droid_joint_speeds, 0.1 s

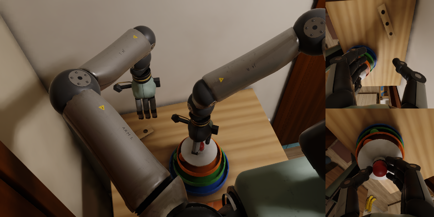R joints 110 -14 -125 90 -50 19 -133, 451 113 185, 0 1 -100, 85 -53 0, 33, tips 0 -25 145, 23 22 146, 0 25 147, -23 22 147. L joints 112 32 -124 84 -70 20 -49, 604 257 264, -1 0 -100, 99 -15 -1, 62, tips 0 40 145, 23 -39 147, 0 -39 147, -23 -38 147. Torso joints 920. Base. Camera -56 273 1101, 60 -6 -80, -21 -97 -8

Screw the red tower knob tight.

[-0.27, 0.13, 0.31, -0.10, -0.45, -0.20, 1.24, 0.87, 0.000, 0.035, -0.014, 0.000, -0.016, -0.001, 0.000, -0.017, -0.005, 0.000, -0.019, 0.002, 0.00, 0.00, 0.00, -0.01, 0.00, 0.01, 0.00, 0.51, 0.000, 0.000, 0.000, 0.000, 0.000, 0.000, 0.000, 0.000, 0.000, 0.000, 0.000, 0.000, -0.004, 0.000, 0.000, 0.00]
